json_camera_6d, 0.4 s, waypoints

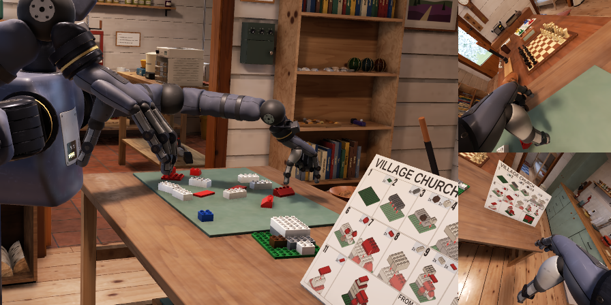R -144 12 870, -6 98 19, 100 6 -1, 96, tips 15 -12 123, 21 106 124, 4 106 125, -13 107 122, -28 104 102. L 212 79 1825, -6 98 19, -92 2 -40, 58, tips 15 3 124, 15 -97 126, 6 -44 74, -10 -41 66, -21 -39 60. Base. Camera 1295, 5 -98 -19
{"right": {"position": [-0.144, 0.012, 0.870], "rotation": [0.024, -0.192, 0.981, 0.998, 0.059, -0.013], "gripper": 0.096, "thumb": [0.015, -0.012, 0.123], "index": [0.021, 0.106, 0.124], "middle": [0.004, 0.106, 0.125], "ring": [-0.013, 0.107, 0.122], "little": [-0.028, 0.104, 0.102]}, "left": {"position": [0.212, 0.079, 1.825], "rotation": [0.392, 0.197, -0.899, -0.918, 0.022, -0.396], "gripper": 0.058, "thumb": [0.015, 0.003, 0.124], "index": [0.015, -0.097, 0.126], "middle": [0.006, -0.044, 0.074], "ring": [-0.010, -0.041, 0.066], "little": [-0.021, -0.039, 0.060]}, "base": [0.000, 0.000, 0.000]}

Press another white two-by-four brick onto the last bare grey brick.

{"right": {"position": [-0.144, 0.012, 0.870], "rotation": [0.024, -0.192, 0.981, 0.998, 0.058, -0.013], "gripper": 0.096, "thumb": [0.015, -0.012, 0.123], "index": [0.021, 0.106, 0.124], "middle": [0.004, 0.106, 0.125], "ring": [-0.013, 0.107, 0.122], "little": [-0.028, 0.104, 0.102]}, "left": {"position": [0.119, 0.051, 1.958], "rotation": [0.402, 0.197, -0.894, -0.914, 0.025, -0.405], "gripper": 0.059, "thumb": [0.015, 0.004, 0.124], "index": [0.015, -0.097, 0.126], "middle": [0.006, -0.044, 0.074], "ring": [-0.010, -0.041, 0.066], "little": [-0.021, -0.039, 0.060]}, "base": [0.000, 0.000, 0.000]}
